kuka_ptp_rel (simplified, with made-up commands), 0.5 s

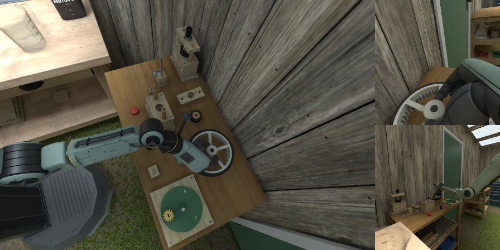R joints 11 33 66 -32 -53 98, 850 -218 901, 69 7 -72, 9 -100 -1, 21, tips 19 29 148, 20 83 150, 8 54 76, -13 51 67. Torso joints 641. Camera 634 -290 1563, 25 29 -92, 89 -44 11

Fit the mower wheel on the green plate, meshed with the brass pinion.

PTP_REL {A1 2.81, A2 -6.18, A3 18.30, A4 -3.59, A5 -15.23, A6 1.70}
GRIP(5.2)
